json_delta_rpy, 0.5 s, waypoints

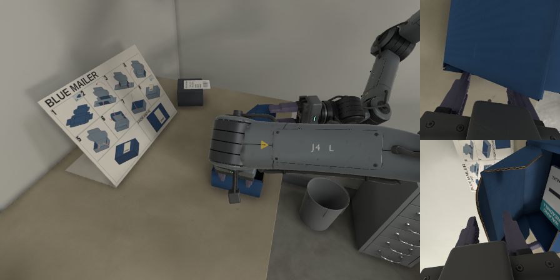R 506 -45 182, 97 22 -12, -12 1 -99, 40. L 578 119 76, -2 -36 -93, -100 5 0, 60. Base. Camera 551 550 582, 17 -73 -66, -97 -25 2

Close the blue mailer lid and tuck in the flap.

{"right": {"position": {"x": -19.1, "y": -4.6, "z": 3.7}, "rotation": {"roll": -0.2, "pitch": 0.7, "yaw": -0.3}}, "left": {"position": {"x": -0.7, "y": 0.6, "z": -8.9}, "rotation": {"roll": 0.9, "pitch": -0.2, "yaw": 0.2}}, "base": {"forward": 0.0, "left": -0.1, "turn_left": 0.0}}
